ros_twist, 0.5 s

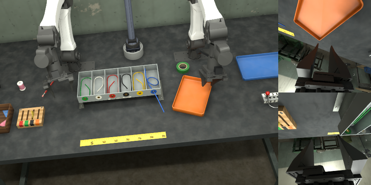R 325 -312 120, 54 15 -83, -27 96 0, 75. L 357 300 117, 36 -13 -92, -10 98 -18, 36. Camera 1309 39 1225, -65 -2 -76, 7 99 -8

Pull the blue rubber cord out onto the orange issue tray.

right_twist: {linear: {x: 0.000, y: 0.000, z: 0.000}, angular: {x: 0.00, y: 0.00, z: 0.00}}
right_gripper: {position: 0.075}
left_twist: {linear: {x: 0.042, y: -0.201, z: 0.013}, angular: {x: -0.43, y: 0.20, z: 0.59}}
left_gripper: {position: 0.036}
